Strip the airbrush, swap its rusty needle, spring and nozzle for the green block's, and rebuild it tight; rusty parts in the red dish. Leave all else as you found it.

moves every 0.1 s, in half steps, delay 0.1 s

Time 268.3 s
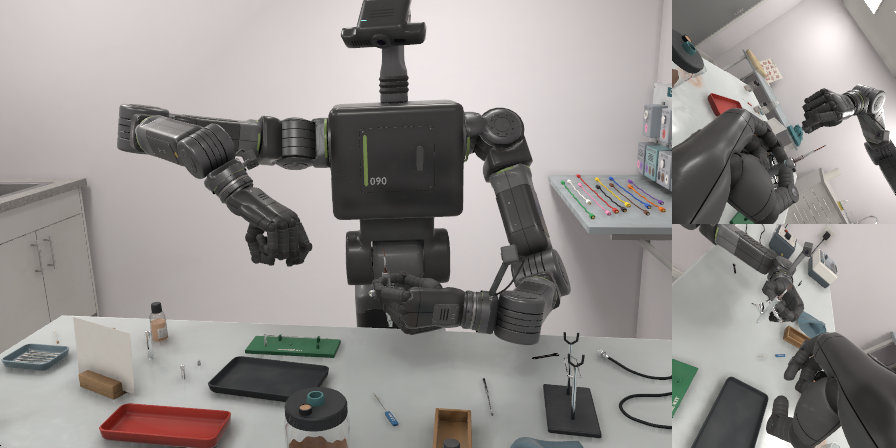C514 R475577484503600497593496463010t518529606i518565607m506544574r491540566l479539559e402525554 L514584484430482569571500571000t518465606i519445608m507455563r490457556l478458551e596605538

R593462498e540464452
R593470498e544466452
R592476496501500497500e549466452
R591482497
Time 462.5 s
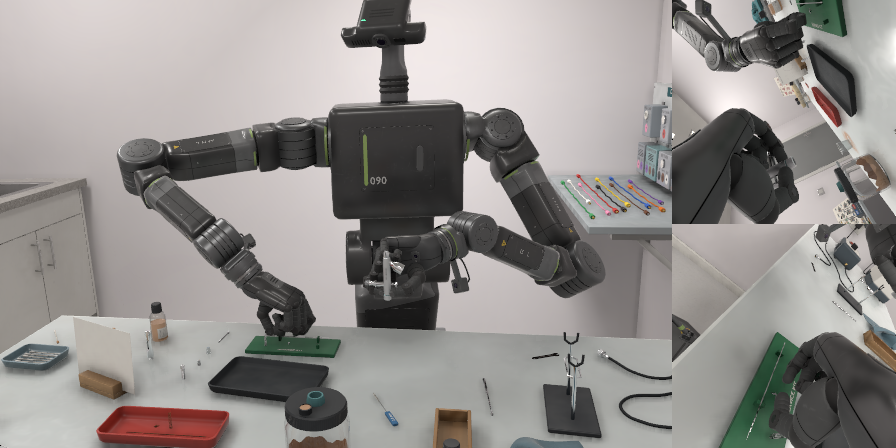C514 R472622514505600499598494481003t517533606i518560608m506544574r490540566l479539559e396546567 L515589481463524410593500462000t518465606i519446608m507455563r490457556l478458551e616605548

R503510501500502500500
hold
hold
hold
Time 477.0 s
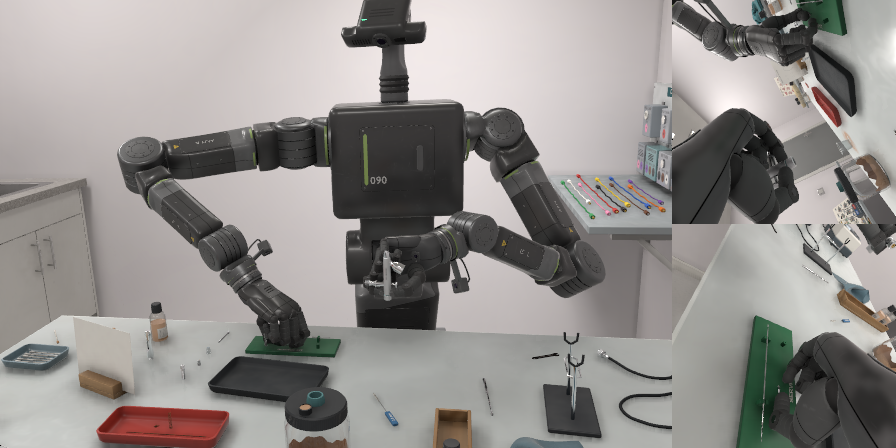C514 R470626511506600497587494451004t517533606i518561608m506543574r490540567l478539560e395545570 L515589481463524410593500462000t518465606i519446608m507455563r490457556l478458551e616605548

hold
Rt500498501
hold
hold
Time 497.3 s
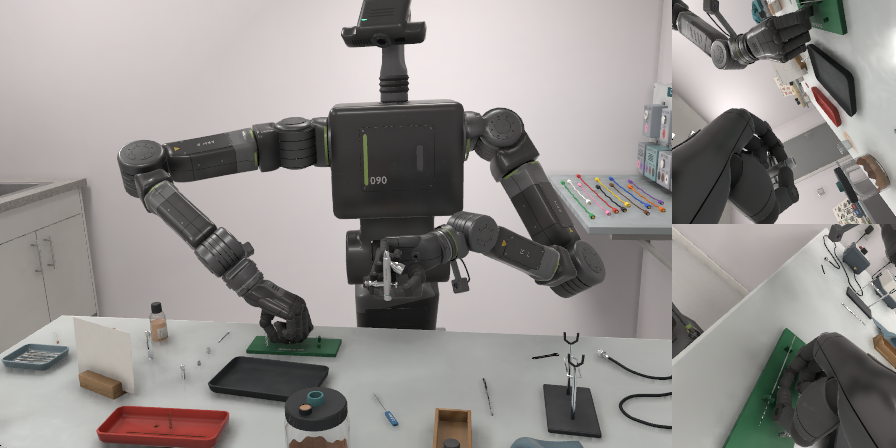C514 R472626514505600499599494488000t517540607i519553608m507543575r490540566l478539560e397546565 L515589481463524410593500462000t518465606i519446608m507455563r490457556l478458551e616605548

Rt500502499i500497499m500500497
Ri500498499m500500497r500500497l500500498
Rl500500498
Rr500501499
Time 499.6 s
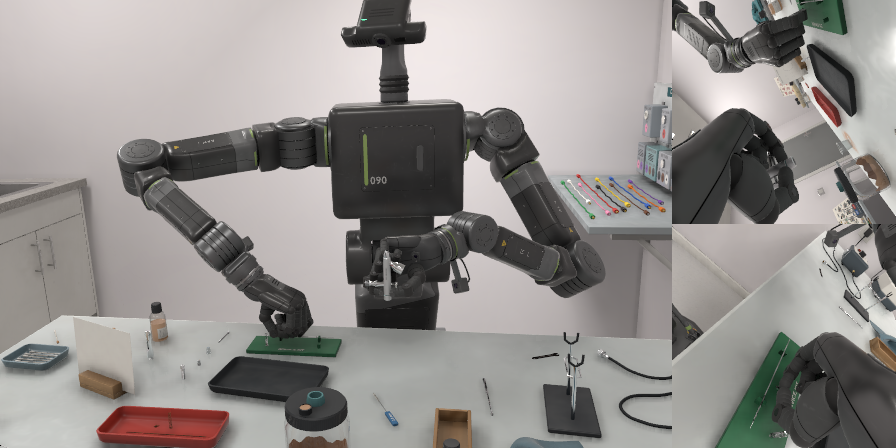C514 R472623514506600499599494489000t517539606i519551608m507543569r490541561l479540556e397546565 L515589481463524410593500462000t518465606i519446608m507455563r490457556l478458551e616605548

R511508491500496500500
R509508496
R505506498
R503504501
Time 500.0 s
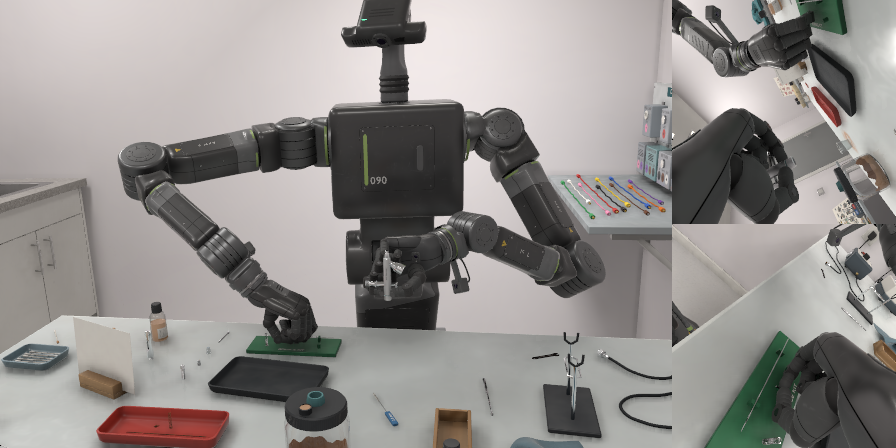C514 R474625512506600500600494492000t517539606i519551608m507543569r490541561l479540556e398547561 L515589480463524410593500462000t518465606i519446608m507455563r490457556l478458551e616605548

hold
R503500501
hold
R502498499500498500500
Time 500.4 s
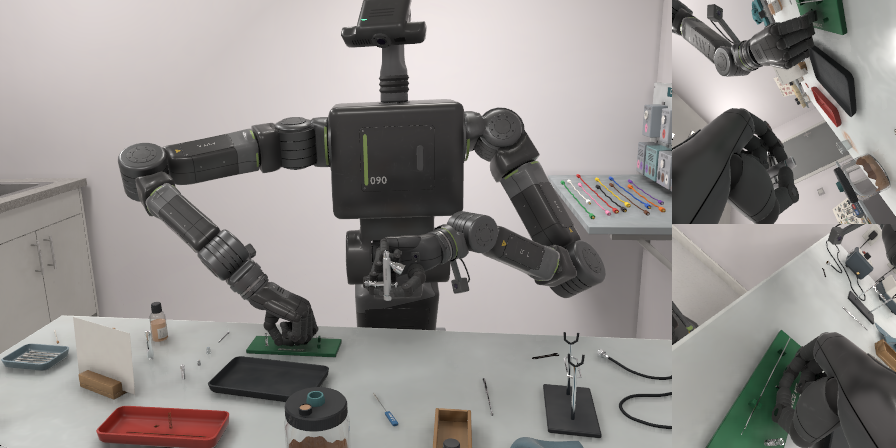C514 R474626512506600500600494492000t517539606i519551608m507543569r490541561l479540556e398547560 L515589480463524410593500462000t518465606i519446608m507455563r490457556l478458551e616605548

hold
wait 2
Rt500501499i500499499
Rt500499500i499503500m500500502r500500502l500500502
Rt500496500i499506500m500499503r500499503
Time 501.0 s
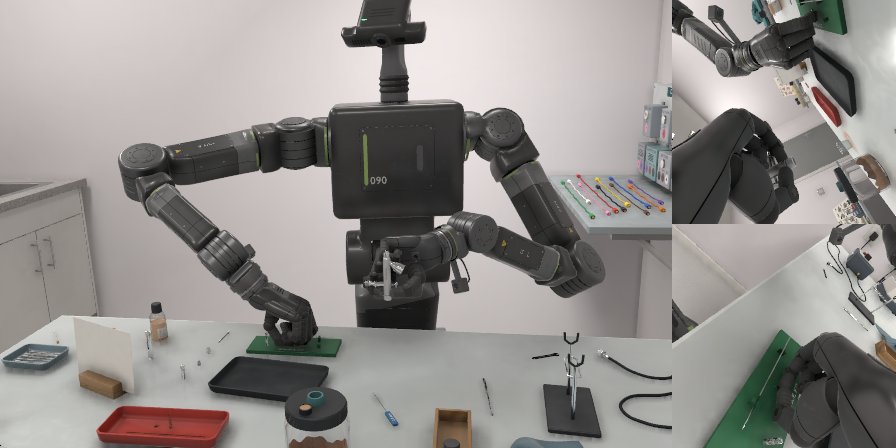C514 R474626511506600500600494493000t517540606i519551608m507543569r490541561l479540556e398548560 L515589480463524410593500462000t518465606i519446608m507455563r490457556l478458551e616605548

Rt500496500i499507500m499500505r500498503
Rm499500502r500500502l500500502
Rm500501502r500500502
hold
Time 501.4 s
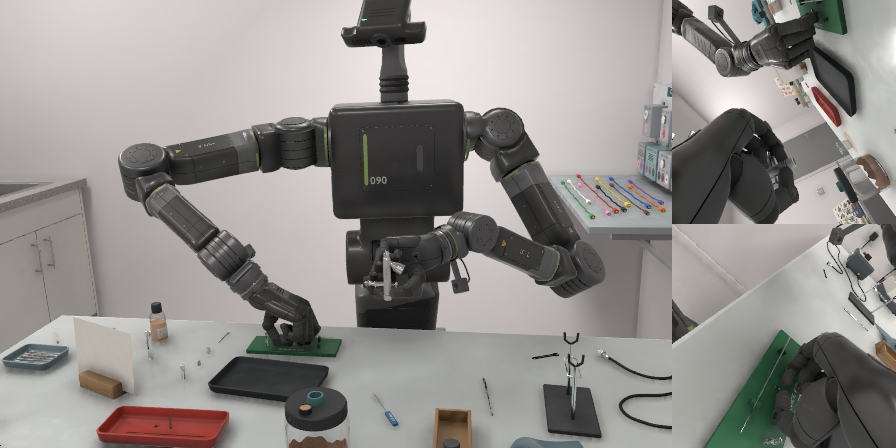C514 R474626512506600500600494493000t517536606i518558608m506543574r490540565l478540558e398548560 L515589480463524410593500462000t518465606i519446608m507455563r490457556l478458551e616605548

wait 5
R502498504
R502496505
R503498507
R502498505
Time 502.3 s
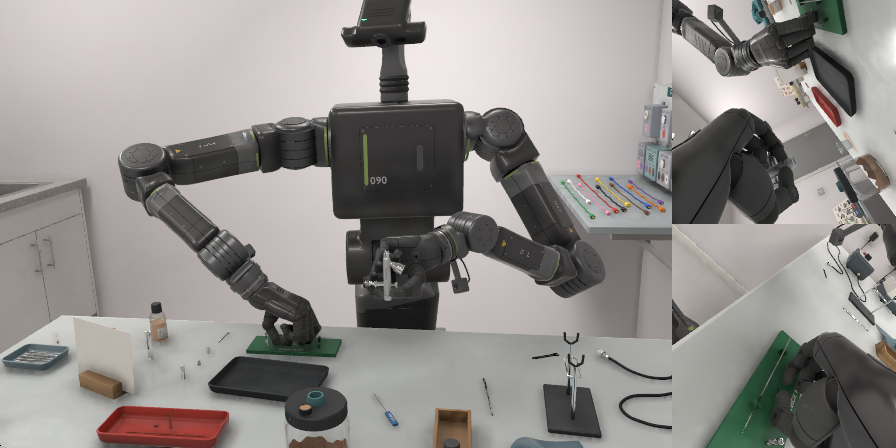C514 R474626512506600500600494493001t517535606i518559608m507544574r490540566l478540559e398547561 L515589480463524410593500462000t518465606i519446608m507455563r490457556l478458551e616605548

R501498506
R502498504
hold
hold
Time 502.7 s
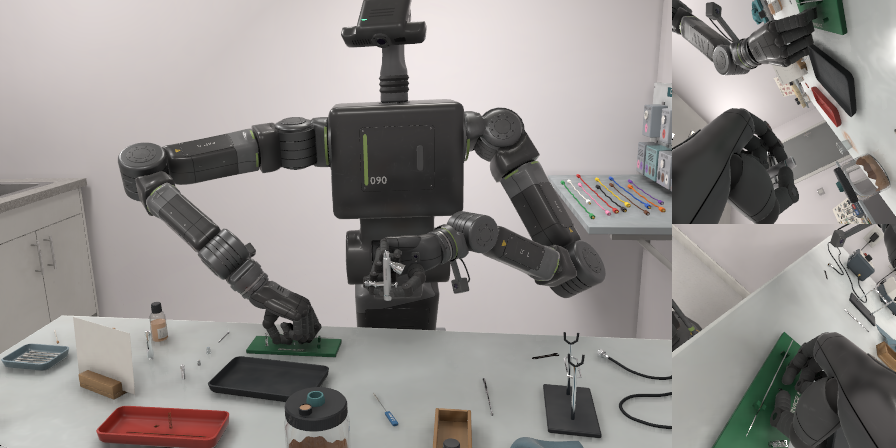C514 R474626513506600500600494493001t517535606i518559608m507544574r490540566l478540559e398547561 L515589480463524410593500462000t518465606i519446608m507455563r490457556l478458551e616605548

R503500501
hold
hold
Rt500499501
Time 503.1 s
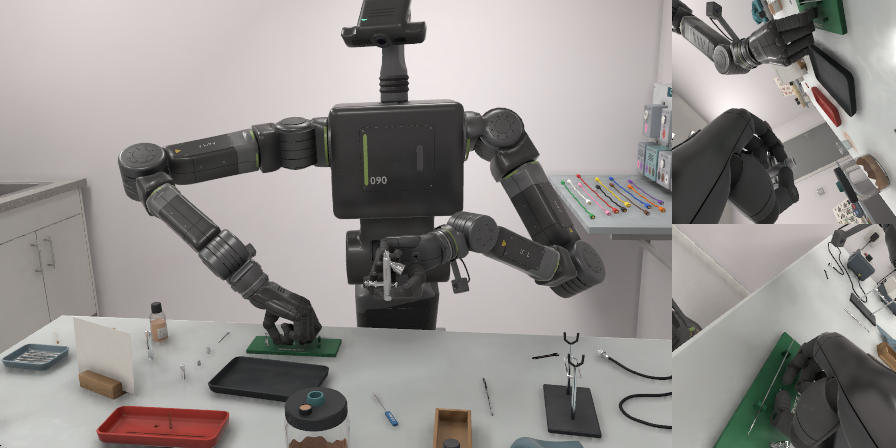C514 R474626513506600500600494493001t517535606i518559608m507544574r490540566l478540559e398548561 L515589480463524410593500462000t518465606i519446608m507455563r490457556l478458551e616605548

hold
hold
hold
hold
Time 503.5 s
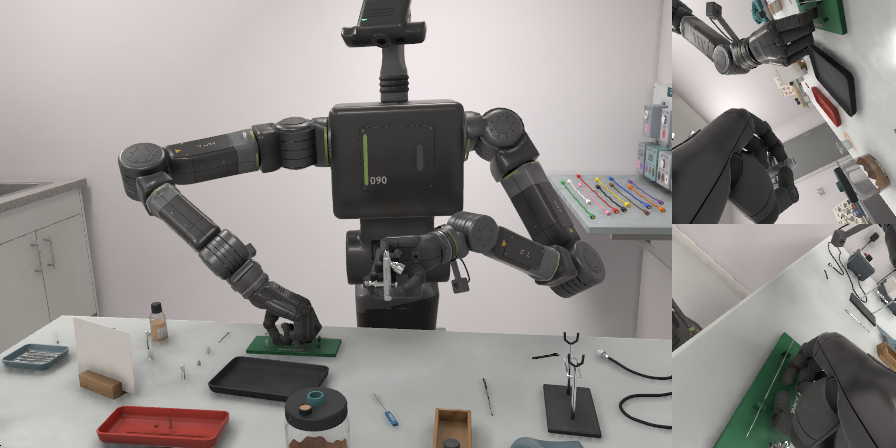C514 R475626513506600500600494493001t517535606i518559608m507544574r490540566l478540559e398547561 L515589481463524410593500462000t518465606i519446608m507455563r490457556l478458551e616605548

hold
Rt501499500
hold
Rt501499501
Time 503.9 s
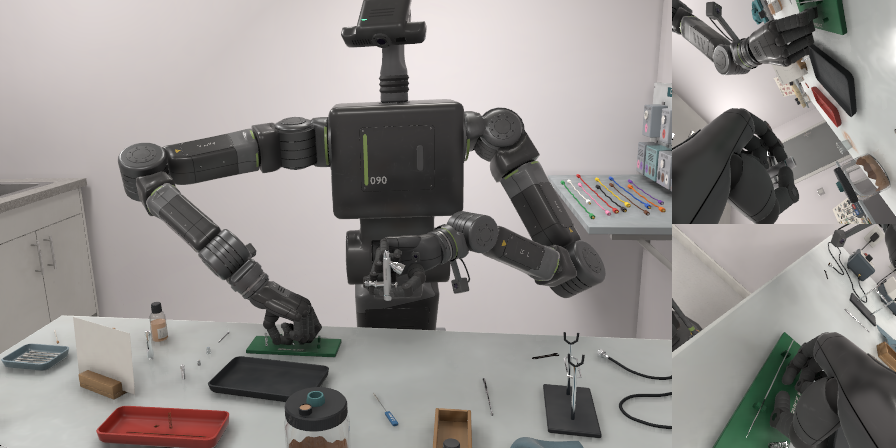C514 R474626513506600500600494493002t518535606i518559608m507544574r490540566l478540559e398547561 L515589480463524410593500462000t518465606i519446608m507455563r490457556l478458551e616605548

hold
Rt500500501
hold
hold
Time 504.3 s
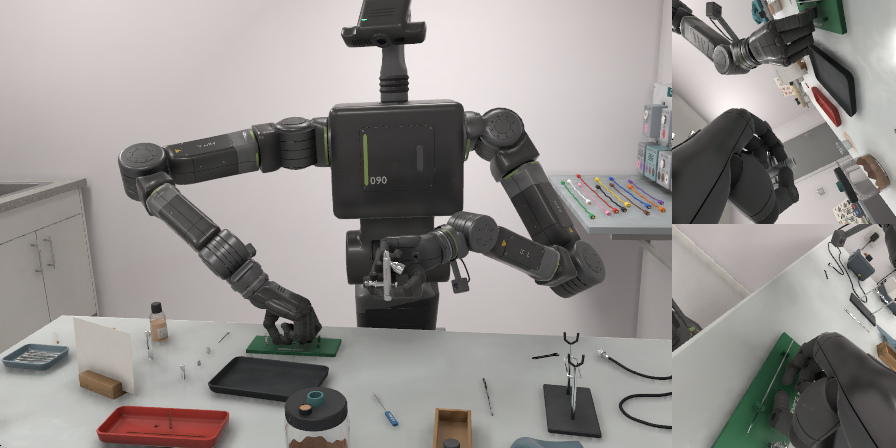C514 R474626513506600500600494493002t518535606i518559608m507544574r490540566l478540559e398547561 L515589481463524410593500462000t518465606i519446608m507455563r490457556l478458551e616605548

hold
hold
hold
hold
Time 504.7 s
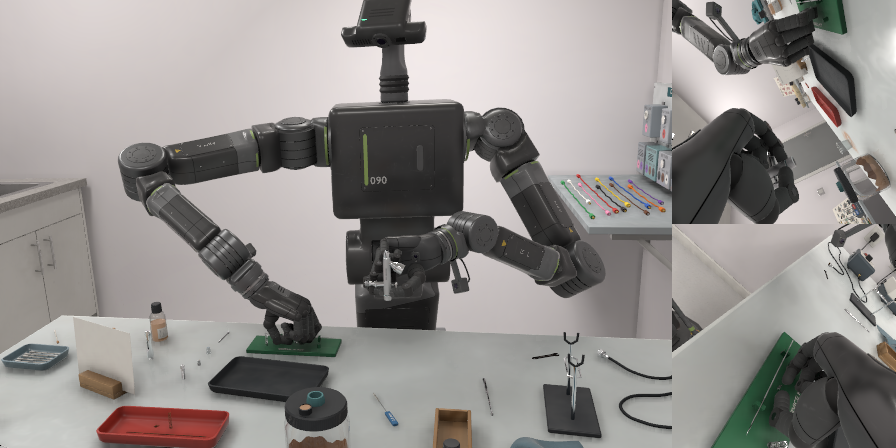C514 R474626513506600500600494493001t518535606i518559608m507544574r490540566l478540559e398547561 L515589481463524410593500462000t518465606i519446608m507455563r490457556l478458551e616605548

Rt499499500
hold
hold
Rt499499501
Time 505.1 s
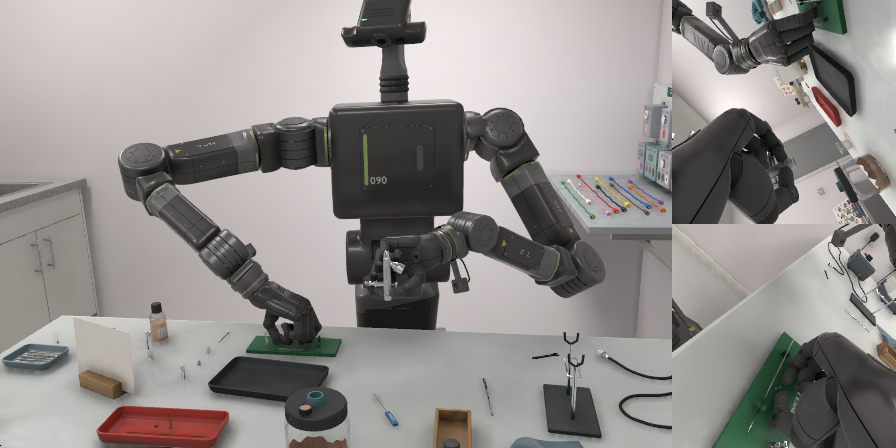C514 R474626513506600500600494493001t517535606i518559608m507544574r490540566l478540559e398547561 L515589481463524410593500462000t518465606i519446608m507455563r490457556l478458551e616605548

hold
hold
Rt500499501
hold
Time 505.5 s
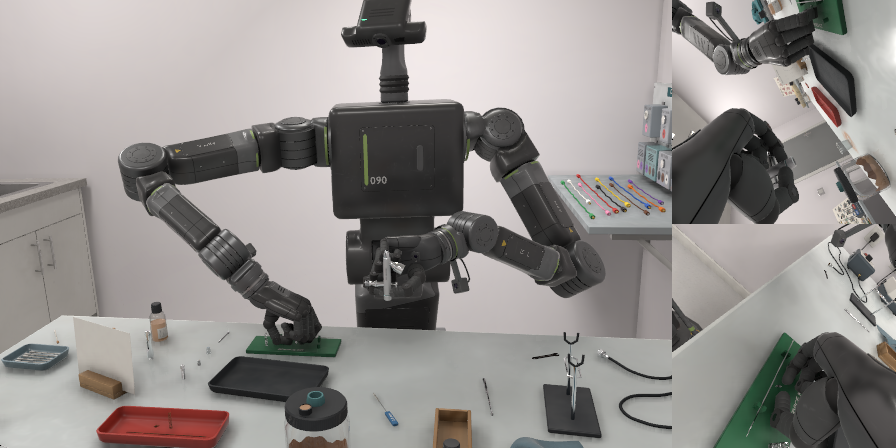C514 R474626513506600500600494493002t517535606i518559608m507544574r490540566l478540559e398547561 L515589481463524410593500462000t518465606i519446608m507455563r490457556l478458551e616605548

hold
hold
hold
hold
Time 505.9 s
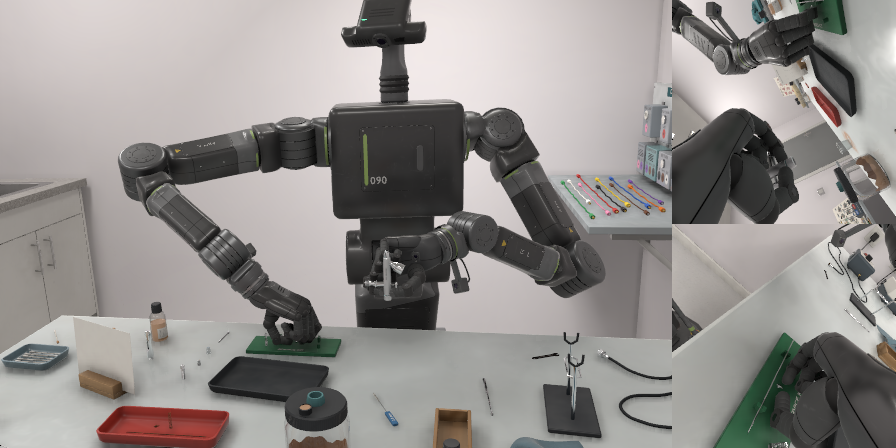C514 R474626513506600500600494493002t517535607i518559608m507544574r490540566l478540559e398547561 L515589481463524410593500462000t518465606i519446608m507455563r490457556l478458551e616605548

R501496502t501499500
hold
Rt501500500
Rt500501500
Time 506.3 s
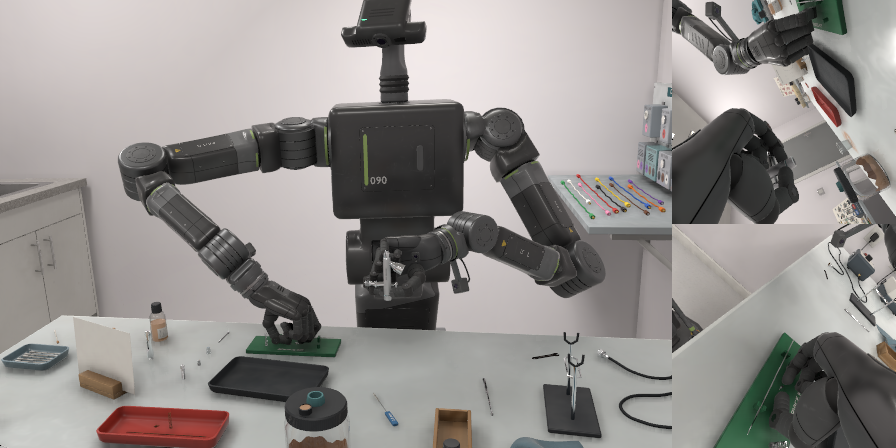C514 R474626513506600500600494493002t518534607i518559608m507544574r490540566l478540559e398547562 L515589480463524410593500462000t518465606i519446608m507455563r490457556l478458551e616605548

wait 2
R504498498500504500500
R505498496497508499500
R502498495497510499500
R499498494500510500500
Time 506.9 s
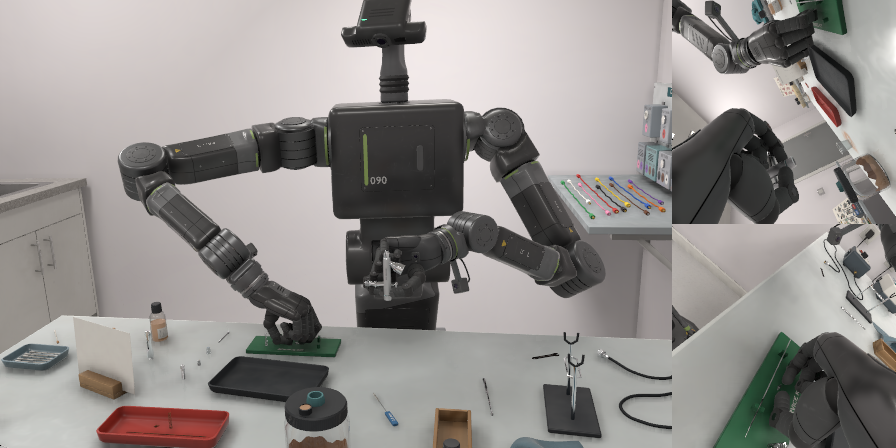C514 R475626512507600499599493489001t518535607i518559608m507544574r490540566l478540559e398547562 L515589480463524410593500462000t518465606i519446608m507455563r490457556l478458551e616605548

R499498494500508500500
R500500496500508500500
R499500498500506500500
R498498501500504500500
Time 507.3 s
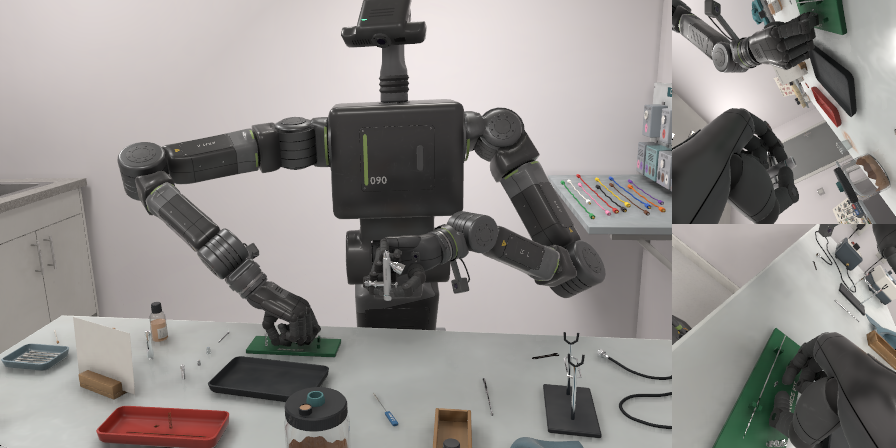C514 R474626511507600499598493483001t518535607i518559608m507544574r490540566l478540559e397547563 L515589480463524410593500462000t518465606i519446608m507455563r490457556l478458551e616605548

hold
R501498502
hold
hold
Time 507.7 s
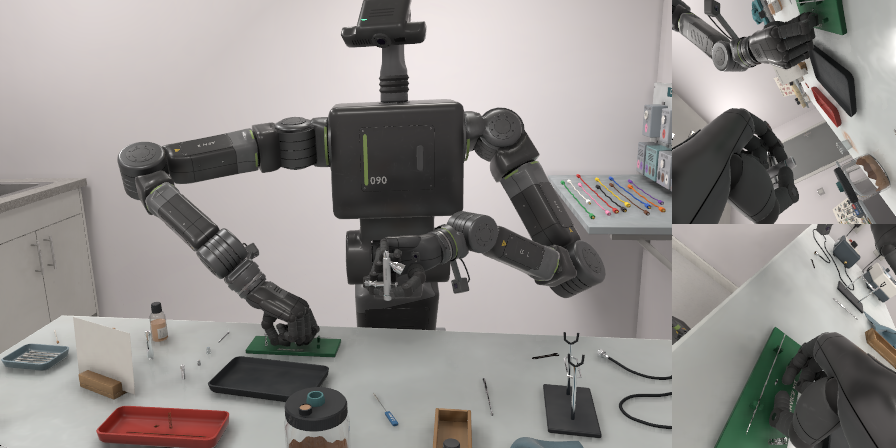C514 R474626511507600499598493482001t518535607i518559608m507544574r490540566l478540559e397547563 L515589481463524410593500462000t518465606i519446608m507455563r490457556l478458551e616605548

R503498501501500502500
R502498504
hold
R502498504
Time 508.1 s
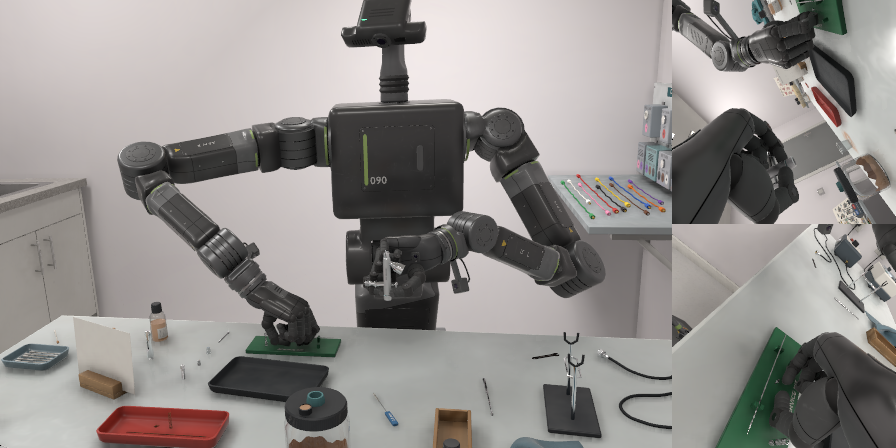C514 R474626512506600499598494482001t518535607i518559608m507544574r490540566l478540559e397547563 L515589480463524410593500462000t518465606i519446608m507455563r490457556l478458551e616605548

R502498505
R502498505
R502498505
R502498505
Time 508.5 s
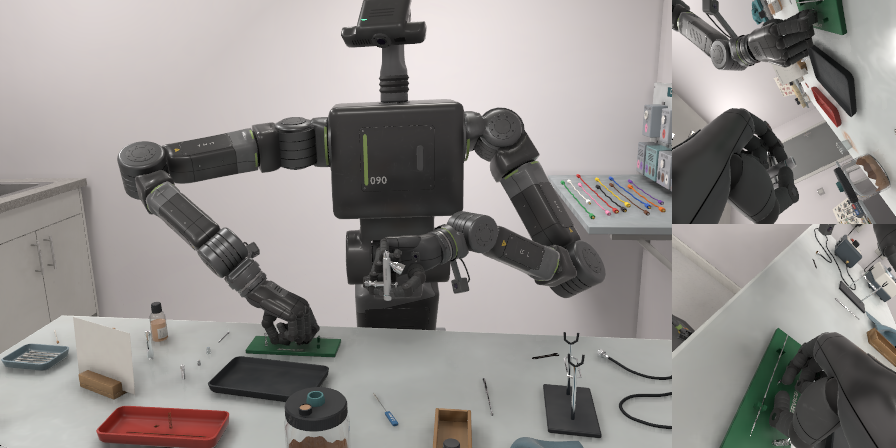C514 R473626513506600499598494482001t518535607i518559608m507544574r490540566l478540559e397547564 L515589481463524410593500462000t518465606i519446608m507455563r490457556l478458551e616605548

hold
R503498503
hold
hold
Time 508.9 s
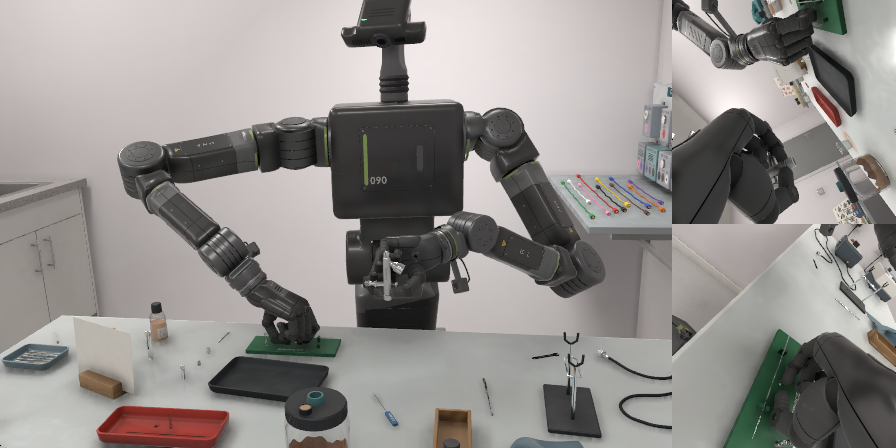C514 R474626513506600499598494482001t518535607i518559608m507544574r490540566l478540559e397547564 L515589481463524410593500462000t518465606i519446608m507455563r490457556l478458551e616605548

hold
R503498503
R502498504
R502498504
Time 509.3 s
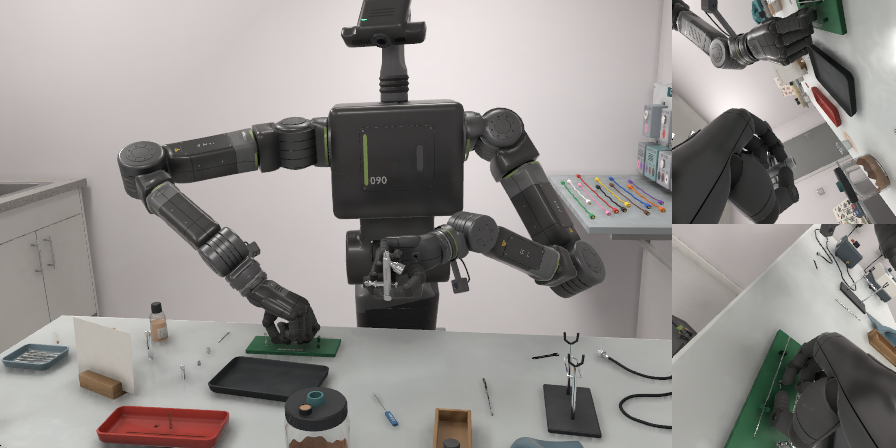C514 R474626513506600499598494482001t518535607i518559608m507544574r490540566l478540559e397547564 L515589480463524410593500462000t518465606i519446608m507455563r490457556l478458551e616605548

hold
hold
R503498501
hold
hold
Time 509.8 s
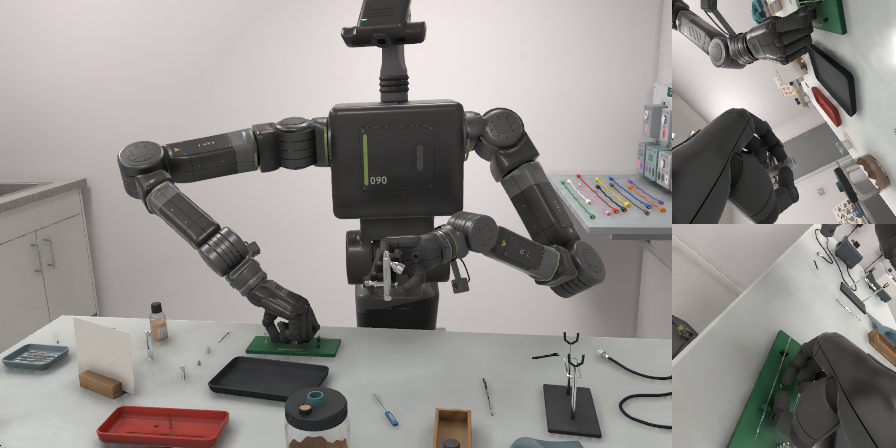C514 R474626514506600499598494482001t518535607i518559608m507544574r490540566l478540559e397547565 L515589481463524410593500462000t518465606i519446608m507455563r490457556l478458551e616605548

R504498500
R506498499500498500500
R509498500e505494487
R509498500501496502500e503494488
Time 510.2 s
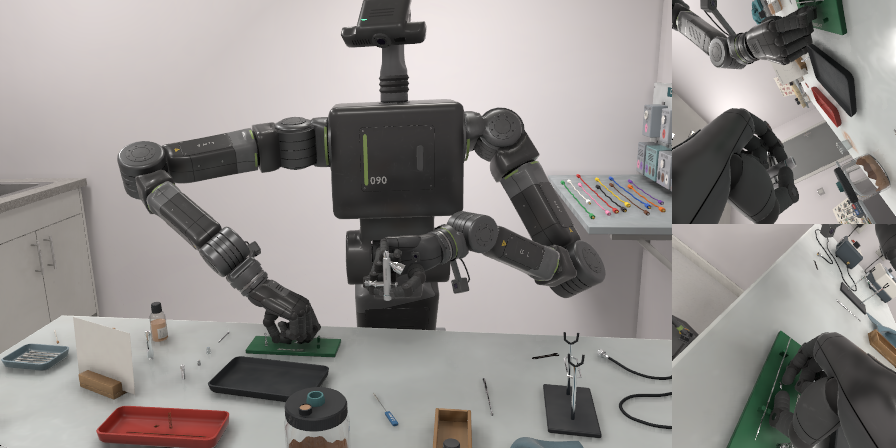C514 R474626514506600499598494483001t518535607i518559608m507544574r490540566l478540559e397547564 L515589481463524410593500462000t518465606i519446608m507455563r490457556l478458551e616605548

R507498501
R506498504500496500500
R504498505
R504500505
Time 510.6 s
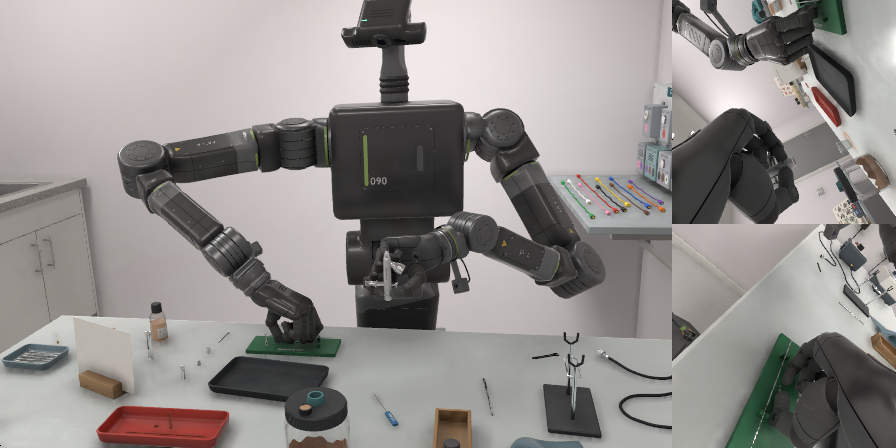C514 R475626514506600499599494485001t518535607i518559608m507544574r490540566l478540559e397546562 L515589480463524410593500462000t518465606i519446608m507455563r490457556l478458551e616605548

hold
hold
hold
Rt500503500i501496500
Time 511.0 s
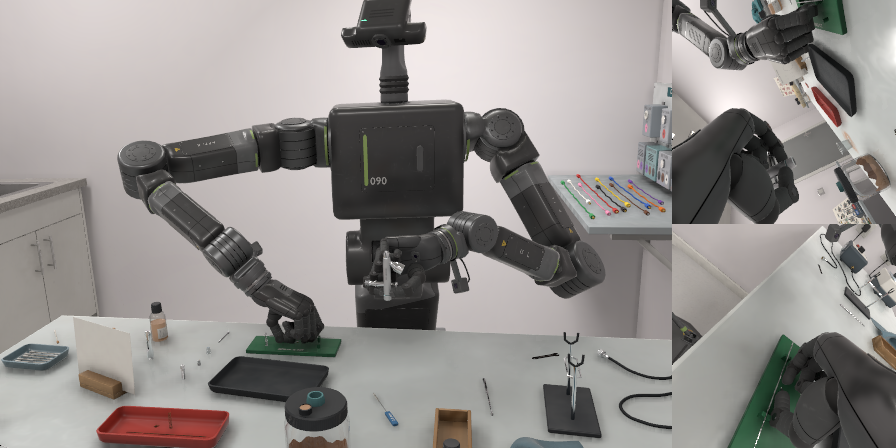C514 R476626514506600499599494486001t518535606i518559608m507544574r490540566l478540559e397547562 L515589481463524410593500462000t518465606i519446608m507455563r490457556l478458551e616605548

Rt500504500i501495500
hold
Ri500495500
Rt500498499i500499499
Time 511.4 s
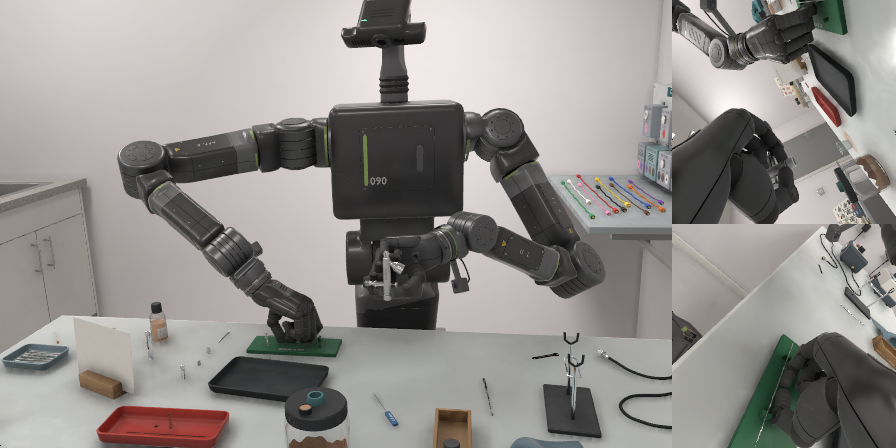C514 R476626514506600499599494486000t518538607i519555608m507544574r490540566l478540559e397547562 L514589481463524410593500462000t518465606i519446608m507455563r490457556l478458551e616605548

Rt500499499i500498499m500500498r500500498l501500499
Rt500501499i500498499m500500497r500500497l501500498
Rm500500497
Rm500500497r500501498l500500498
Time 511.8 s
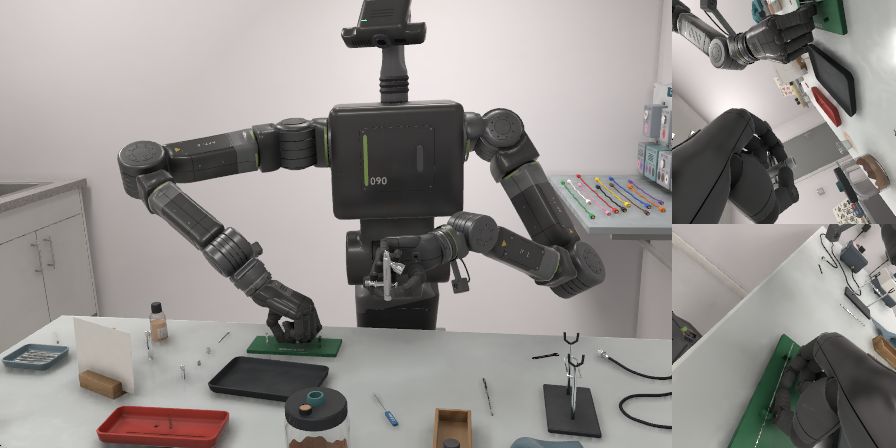C514 R476626514506600499599494486000t518537606i519553607m507544573r490540564l479540558e397547562 L515589480463524410593500462000t518465606i519446608m507455563r490457556l478458551e616605548

Ri500499500r500501498
hold
Rt500501500l500500499
Rm500500499
hold
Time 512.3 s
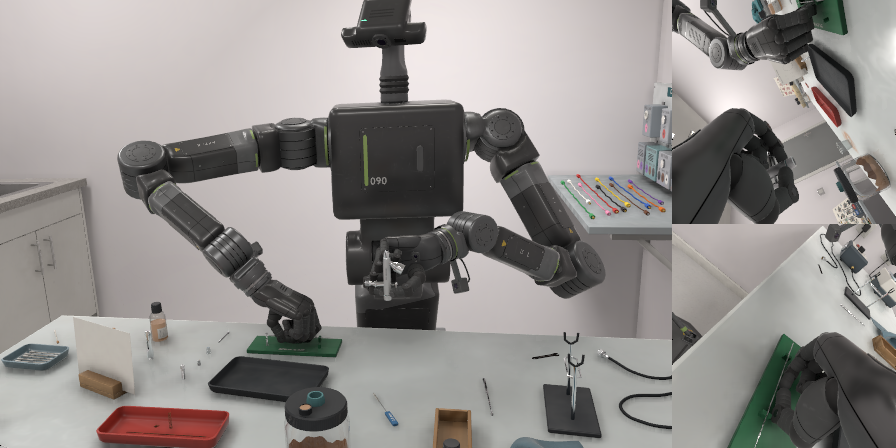C514 R476626514506600499599494486000t518538606i519552607m507544570r490541562l479540556e397547562 L515589481463524410593500462000t518465606i519446608m507455563r490457556l478458551e616605548

hold
Rt500502499i500499499
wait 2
R503496501
hold
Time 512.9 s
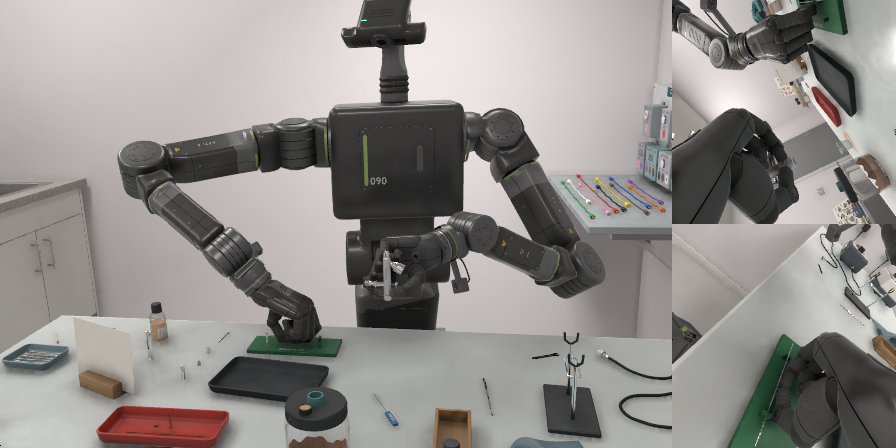C514 R476626514506600499599494486000t518539606i519552607m507544569r490541562l479540556e397547562 L515589481463524410593500462000t518465606i519446608m507455563r490457556l478458551e616605548

R502494499t500501500
R500494500
hold
R503496501
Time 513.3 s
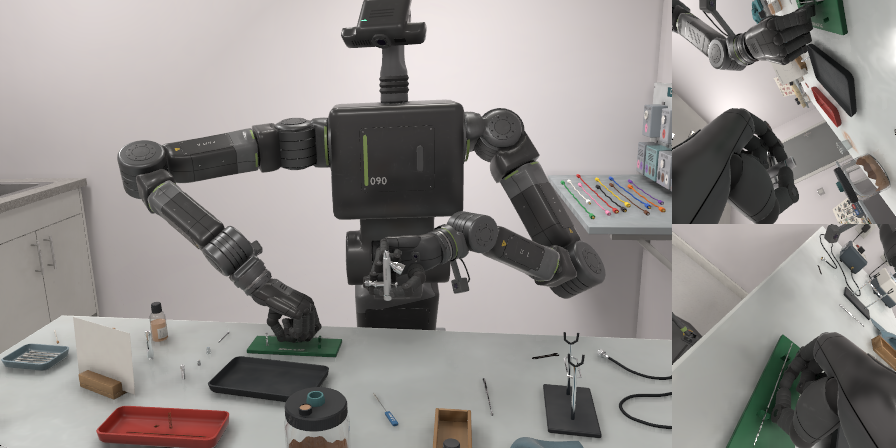C514 R475625514506600499599494486000t518539606i519552607m507544569r490541562l479540556e397546563 L515589480463524410593500462000t518465606i519446608m507455563r490457556l478458551e616605548

hold
R503498501
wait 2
R502498499
R502498495
R501496493
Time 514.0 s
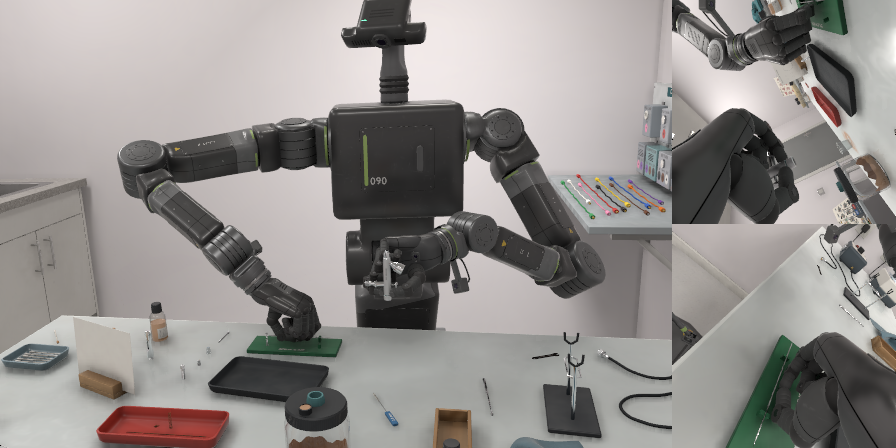C514 R475625514506600499599494486000t518539606i519552607m507544569r490541562l479540556e397546563 L515589481463524410593500462000t518465606i519446608m507455563r490457556l478458551e616605548

R500496491
R500496489
R500496491
R502498495
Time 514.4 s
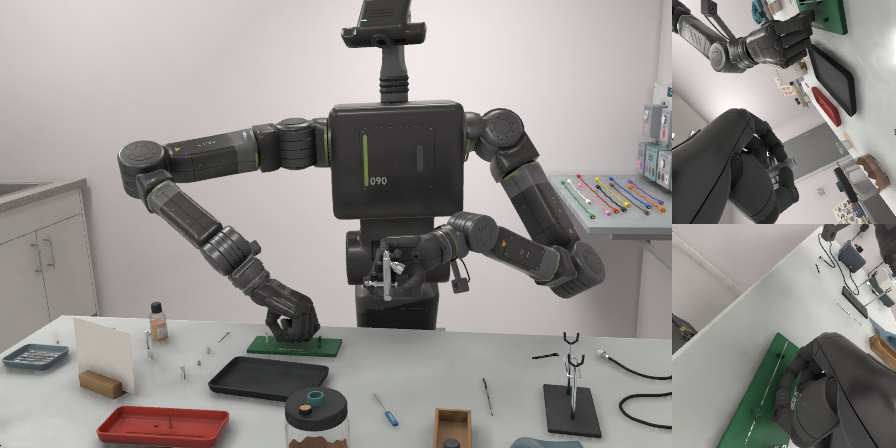C514 R475625512506600499599494486000t518539606i519552607m507544569r490541562l479540556e398546562 L515589480463524410593500462000t518465606i519446608m507455563r490457556l478458551e616605548

R501498497
R502498499
hold
hold
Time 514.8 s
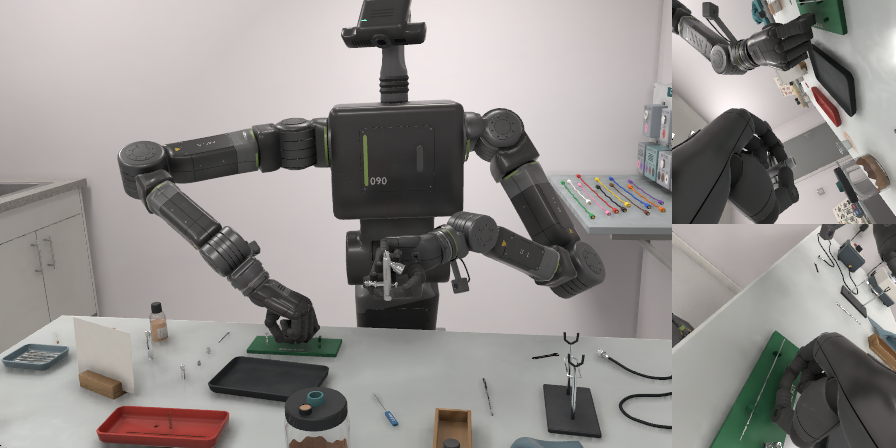C514 R475625511506600499599494486000t518539606i519552607m507544569r490541562l479540556e398546561 L515589480463524410593500462000t518465606i519446608m507455563r490457556l478458551e616605548

R503498501500496500500
R504498498500490500500
R505496496500480500500
R504496494500474500500
R504496494498468501500
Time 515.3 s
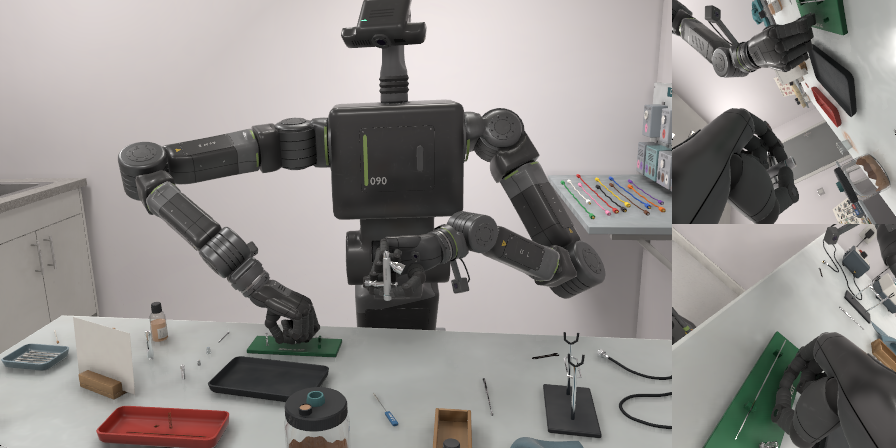C514 R475625511506600500600494493000t518539606i519552607m507544569r490541562l479540556e398547560 L515589481463524410593500462000t518465606i519446608m507455563r490457556l478458551e616605548

R506496493500466500500
R506496493500466500500
R504498494500470500500
R503498497500478500500e512498477
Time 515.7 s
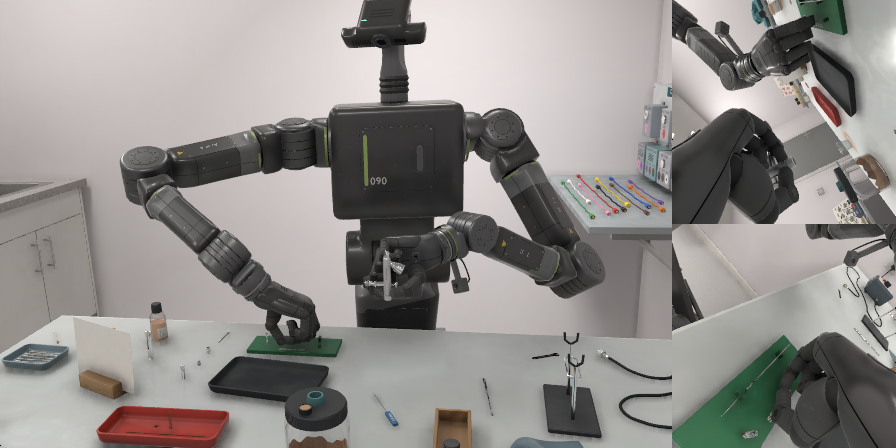C514 R476624509506600501598494516000t518539606i519552607m507544569r490541562l479540556e401549554 L515589480463524410593500462000t518465606i519446608m507455563r490457556l478458551e616605548

R504498498500486500500
hold
R503498501
hold
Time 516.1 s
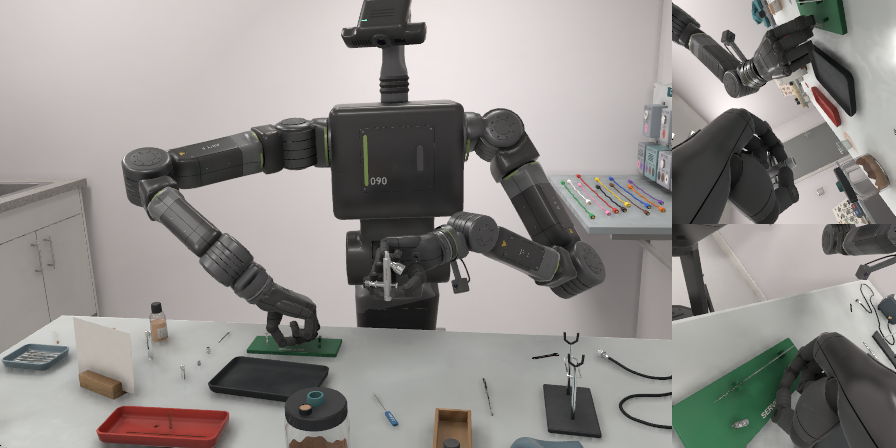C514 R476624509506600502596494527000t518539606i519552607m507544569r490541562l479540556e403548550 L515589480463524410593500462000t518465606i519446608m507455563r490457556l478458551e616605548

hold
R503494501
R503488501
R501480502
R499474503500498500500
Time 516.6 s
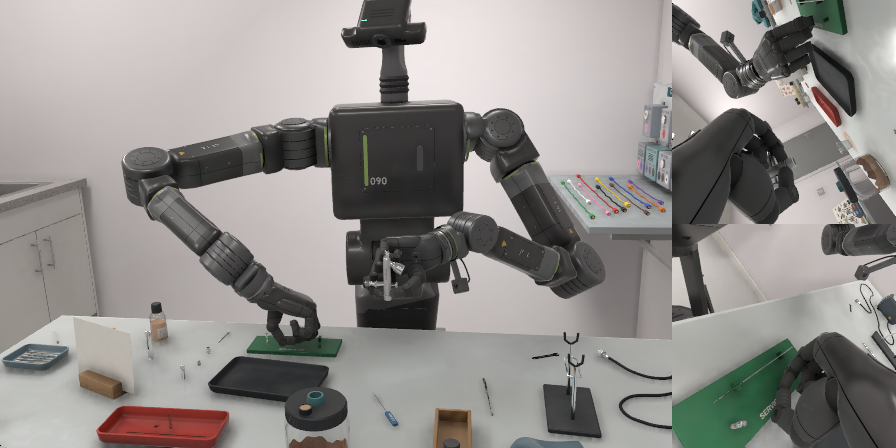C514 R476623509506600502596494527000t518539606i519552607m507544569r490541562l479540556e403548550 L515589480463524410593500462000t518465606i519446608m507455563r490457556l478458551e616605548

R494470501500492500500
R482472499500482500500
R463480497499464503500
R446490498501448502500
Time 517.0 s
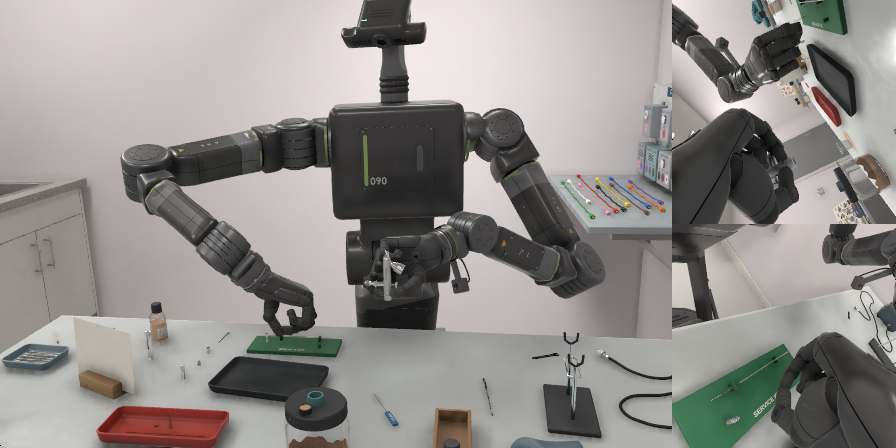C514 R474618509506600502594493533000t518539606i519552607m507544569r490541562l479540556e402547551 L515589480463524410593500462000t518465606i519446608m507455563r490457556l478458551e616605548

R435496496500436500500e514494476
R428498495500430500500e516494473
R423498495501426502500e519494470
R427500498501426502500e518496472
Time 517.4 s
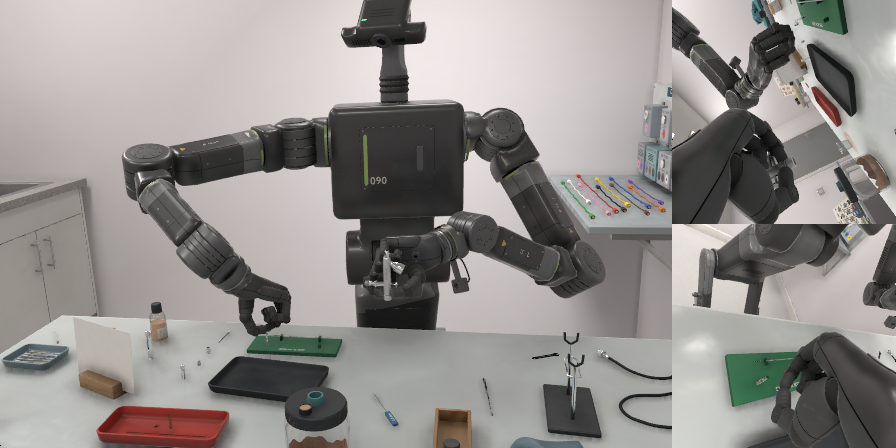C514 R461617508505600503572494569000t518539606i519552607m507544569r490541562l479540556e405546547 L515589480463524410593500462000t518465606i519446608m507455563r490457556l478458551e616605548

R431502498501432502500
R440506498501442502500
R458514499499458503500
R476522500499474503500
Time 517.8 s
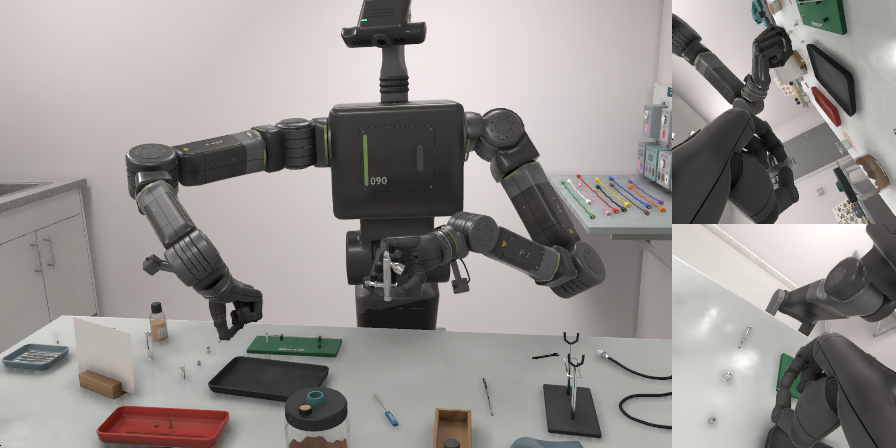C514 R446618507503600506532494594000t518539606i519552607m507544569r490541562l479540556e408545543 L515589480463524410593500462000t518465606i519446608m507455563r490457556l478458551e616605548

R490528502
R498530501501496502500
R503528501
R503522501
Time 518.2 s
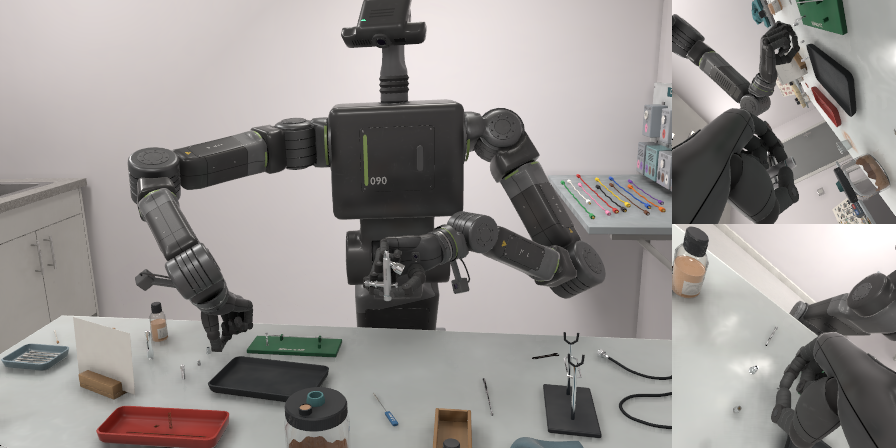C514 R442623507502600506521494598000t518539606i519552607m507544569r490541562l479540556e409548541 L515589480463524410593500462000t518465606i519446608m507455563r490457556l478458551e616605548

R501516502
R502510504
R503504503
R503500501
